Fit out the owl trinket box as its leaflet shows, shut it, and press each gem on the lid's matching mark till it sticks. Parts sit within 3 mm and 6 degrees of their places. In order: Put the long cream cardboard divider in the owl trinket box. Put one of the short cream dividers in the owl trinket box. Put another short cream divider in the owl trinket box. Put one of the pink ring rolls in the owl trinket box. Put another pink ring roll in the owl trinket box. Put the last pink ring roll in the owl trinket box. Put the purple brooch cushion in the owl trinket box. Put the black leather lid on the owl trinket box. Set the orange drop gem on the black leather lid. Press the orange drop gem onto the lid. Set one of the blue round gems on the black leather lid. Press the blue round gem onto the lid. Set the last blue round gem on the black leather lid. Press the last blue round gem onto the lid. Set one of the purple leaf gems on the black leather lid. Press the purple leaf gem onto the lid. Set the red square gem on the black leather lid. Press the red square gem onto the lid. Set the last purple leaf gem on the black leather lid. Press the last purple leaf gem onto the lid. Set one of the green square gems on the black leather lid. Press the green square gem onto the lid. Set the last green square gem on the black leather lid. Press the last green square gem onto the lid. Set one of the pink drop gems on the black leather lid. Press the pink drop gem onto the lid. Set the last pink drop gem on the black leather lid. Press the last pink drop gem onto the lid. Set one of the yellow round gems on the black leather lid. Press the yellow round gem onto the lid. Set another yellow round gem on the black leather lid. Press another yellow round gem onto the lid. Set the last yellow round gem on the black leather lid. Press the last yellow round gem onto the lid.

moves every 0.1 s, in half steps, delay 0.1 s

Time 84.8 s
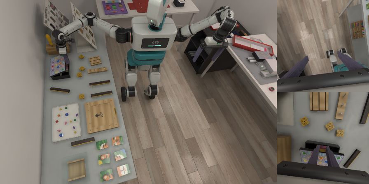C558 R378757471496600499527500404028e426692532 L630676426500600500401500486128e659633491

R504540503500500496500e498518496
R500532500501500497500e498510496
R498526501501500497500
R497520499
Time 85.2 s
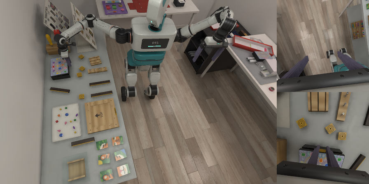C558 R380765472499600500527500404028e425696532 L630676426500600500401500486128e658634491

R496516500499500498500
R496510500
hold
hold
